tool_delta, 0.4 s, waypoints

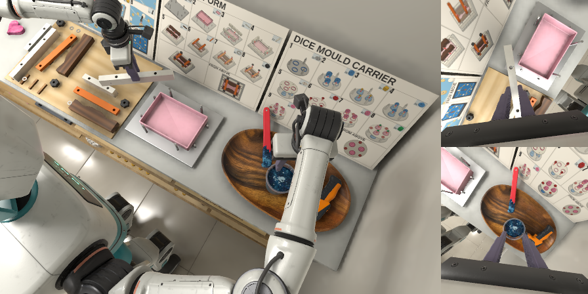R 178 750 211, 0 100 0, 100 0 -2, 45. L -270 830 536, -1 100 0, 11 0 -99, 19. Base. Camera 962, 0 94 33, 100 0 0

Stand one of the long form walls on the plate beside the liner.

R500500500500500500500 L617554500500501558481 B500500500
